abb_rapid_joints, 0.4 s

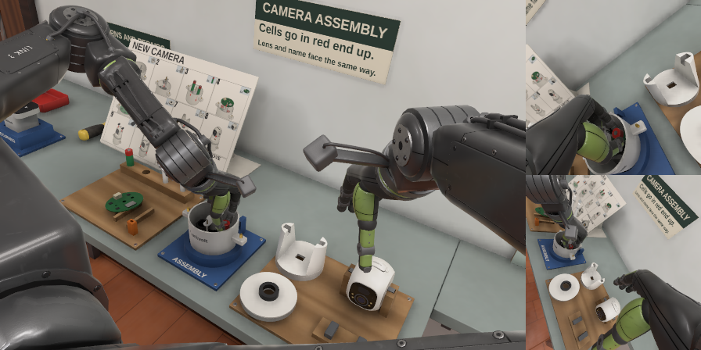R joints -39 129 44 118 111 -39 6, 438 -160 239, 0 -1 -100, 68 74 -1, 96, tips 15 -12 123, 21 106 124, 4 106 125, -13 107 122, -28 104 102. L joints 99 30 -115 122 50 -84 117, 442 110 78, 0 0 -100, -95 -30 0, 5, tips 16 -32 123, 16 -60 125, 7 -45 63, -10 -43 56, -22 -42 51. Torso joints 459. Base. Camera 26 -361 608, 61 56 -55, 71 -70 7
T_ROB_R: MoveAbsJ [-39.3,128.9,44.5,118.2,111.2,-38.7,6.4], vmax, fine, tool0;
T_ROB_R: g_MoveTo 96.0;
T_ROB_R: Set_thumb [14.9,-12.0,123.1];
T_ROB_R: Set_index [21.1,105.6,124.2];
T_ROB_R: Set_middle [4.0,106.3,125.3];
T_ROB_R: Set_ring [-12.5,106.7,121.6];
T_ROB_R: Set_little [-28.1,104.4,102.2];
T_ROB_L: MoveAbsJ [98.6,30.4,-115.1,122.2,50.4,-83.7,117.3], vmax, fine, tool0;
T_ROB_L: g_MoveTo 5.4;
T_ROB_L: Set_thumb [15.9,-32.2,123.2];
T_ROB_L: Set_index [15.6,-60.1,125.1];
T_ROB_L: Set_middle [6.8,-45.2,63.2];
T_ROB_L: Set_ring [-10.0,-43.1,55.8];
T_ROB_L: Set_little [-21.9,-41.6,50.5];
Set_torso [458.7];
Set_base [0.0,0.0,0.0];

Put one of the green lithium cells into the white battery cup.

T_ROB_L: MoveAbsJ [98.9,30.0,-116.1,121.9,50.1,-83.1,118.0], vmax, fine, tool0;
T_ROB_L: g_MoveTo 3.7;
T_ROB_L: Set_thumb [15.9,-31.6,123.2];
T_ROB_L: Set_index [15.5,-60.7,125.1];
T_ROB_L: Set_middle [6.8,-44.6,63.4];
T_ROB_L: Set_ring [-10.3,-42.5,56.0];
T_ROB_L: Set_little [-21.5,-41.6,50.5];
Set_base [0.1,0.1,0.0];
